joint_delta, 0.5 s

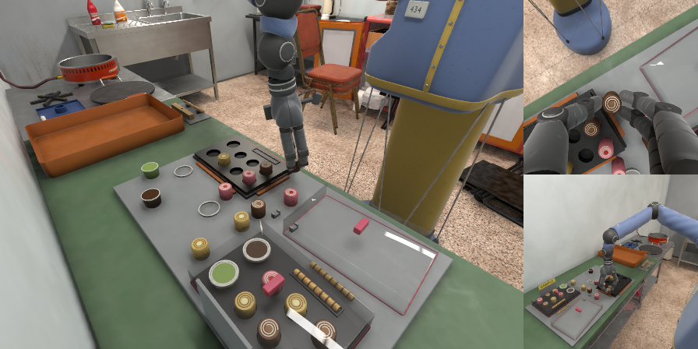R joints 104 26 -110 113 -68 15 115, 636 -17 98, -15 9 -98, 48 88 1, 25, tips 0 -25 176, 15 23 178, -15 23 178. Torso joints 659. Camera 1048 423 490, -46 -66 -60, -81 59 -2

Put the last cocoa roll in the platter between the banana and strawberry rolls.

R549461438452479554074485t500503499i500498499m500497499 T501
